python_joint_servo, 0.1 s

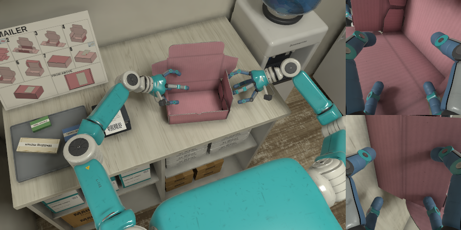R joints 32 54 -11 96 108 -74 -6, 498 -256 953, 20 84 -51, 78 18 61, 92, tips 0 -53 123, 53 0 123, 0 53 123, -53 0 123. L joints 80 31 -67 64 132 -52 -12, 565 -39 972, -3 -86 -51, -76 35 -54, 92, tips 0 53 123, 53 0 123, 0 -53 123, -54 0 123. Torso joints 391. Base. Camera -70 240 1901, 48 -20 -85, -35 -94 2
right.servo_j([0.565, 0.944, -0.198, 1.672, 1.879, -1.284, -0.110])
right.gripper.move(0.092)
right.move_thumb(0.000, -0.053, 0.123)
right.move_index(0.053, 0.000, 0.123)
right.move_middle(0.000, 0.053, 0.123)
right.move_ring(-0.053, 0.000, 0.123)
left.servo_j([1.401, 0.540, -1.163, 1.110, 2.299, -0.910, -0.207])
left.gripper.move(0.092)
left.move_thumb(0.000, 0.053, 0.123)
left.move_index(0.053, 0.000, 0.123)
left.move_middle(0.000, -0.053, 0.123)
left.move_ring(-0.054, 0.000, 0.123)
torso.move(0.391)
base.move(0.000, 0.000, 0.000)

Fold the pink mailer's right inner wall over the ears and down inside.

right.servo_j([0.666, 0.940, -0.293, 1.691, 1.790, -1.291, 0.002])
right.gripper.move(0.093)
right.move_thumb(0.000, -0.054, 0.123)
right.move_ring(-0.054, 0.000, 0.123)
left.servo_j([1.385, 0.519, -1.160, 1.069, 2.310, -0.933, -0.230])
left.gripper.move(0.093)
left.move_ring(-0.076, 0.000, 0.117)
